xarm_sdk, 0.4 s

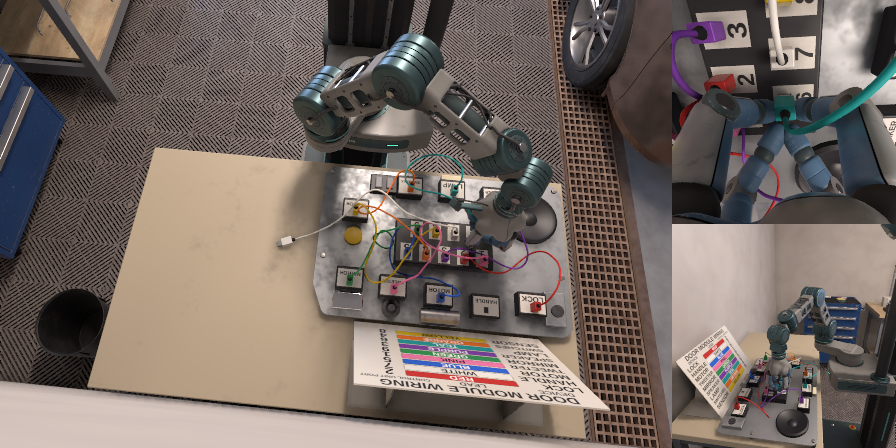R 415 313 78, 0 1 -100, -68 73 0, 10, tips 0 -20 156, 23 0 157, 0 9 151, -9 0 151. Base. Camera 830 6 1074, -38 -3 -93, -11 99 1
arm.set_servo_cartesian([414.9, 313.4, 78.2, 179.8, 0.4, -137.3])
arm.set_gripper_position(54)
arm.move_thumb(0.0, -20.2, 156.2)
arm.move_index(23.1, 0.0, 157.0)
arm.move_middle(0.0, 8.9, 151.1)
arm.move_ring(-8.7, 0.0, 151.2)
base.move(0.0, 0.0, 0.0)

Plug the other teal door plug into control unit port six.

arm.set_servo_cartesian([415.7, 313.9, 74.4, 179.7, 0.6, -137.3])
arm.set_gripper_position(0)
arm.move_thumb(0.0, 1.7, 143.9)
arm.move_index(-12.8, 0.0, 134.0)
arm.move_middle(0.0, -10.9, 137.2)
arm.move_ring(11.0, 0.0, 137.3)
base.move(0.1, 0.1, 0.0)
